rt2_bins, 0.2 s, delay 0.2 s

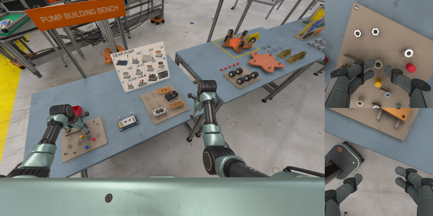R 523 -209 122, 0 0 -100, 78 -63 0, 63, tips 0 -40 145, 12 39 147, -12 40 146. L 445 498 38, 2 2 -100, -67 -74 -3, 18, tips 0 18 144, 12 -16 146, -12 -16 146. Base. Head 0 56. Camera 124 1 777, 55 0 -83, 0 -100 0

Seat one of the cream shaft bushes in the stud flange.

0 128 128 128 128 128 128 127 128 128 128 128 128 128 128 128 128 128 128 125 128 128 128 211 128 128 128 128 128 128 128 128 128 128 128 128 128 128
